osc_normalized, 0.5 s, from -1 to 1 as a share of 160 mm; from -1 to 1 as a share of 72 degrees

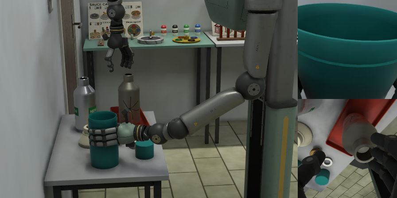R 433 -340 279, -2 -1 -100, -85 -52 2, 67, tips 0 -42 145, 23 41 146, 0 43 146, -23 41 147. L 581 1 125, 81 -58 -9, -59 -81 0, 92, tips 0 56 145, 23 -54 147, 0 -54 147, -23 -55 146. Base. Camera 838 1660 801, -25 -92 -31, -96 26 -2

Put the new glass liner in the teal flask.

[0.677, -0.043, 0.042, 0.007, -0.012, -0.014, -0.05, 0.000, 0.000, 0.000, 0.000, 0.000, 0.000, 0.000, 0.000, 0.000, 0.000, 0.000, 0.000, 0.003, 0.000, -0.002, 0.000, 0.000, 0.000, -0.23, 0.000, 0.000, 0.000, 0.000, 0.000, 0.000, 0.000, 0.000, 0.000, 0.000, 0.000, 0.000, 0.000, 0.000, 0.000]
